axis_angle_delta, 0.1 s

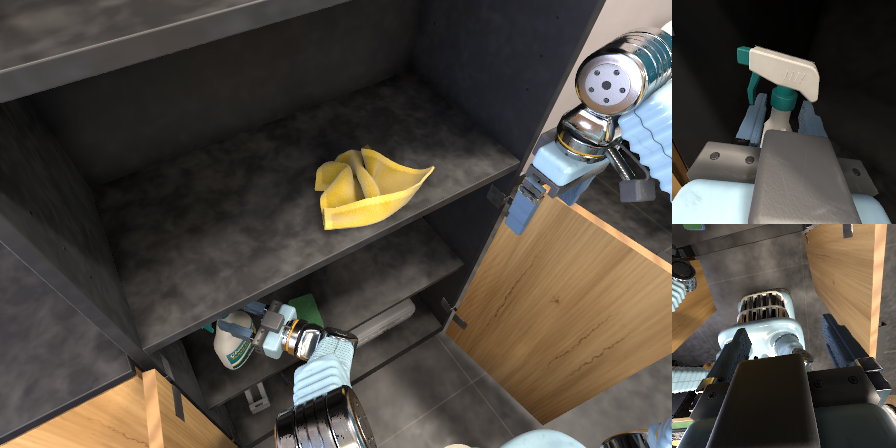R 425 -203 956, 0 0 -100, 0 -100 0, 94. L 664 248 649, 77 64 0, 64 -77 0, 44. Camera 242 250 1437, 52 -30 -80, -51 -86 0

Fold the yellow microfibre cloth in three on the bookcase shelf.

right position: 0.0 0.0 0.0; rotation: 0.01 -1.00 0.01 0.1
left position: -3.5 -3.0 0.8; rotation: -0.68 0.71 0.18 1.3
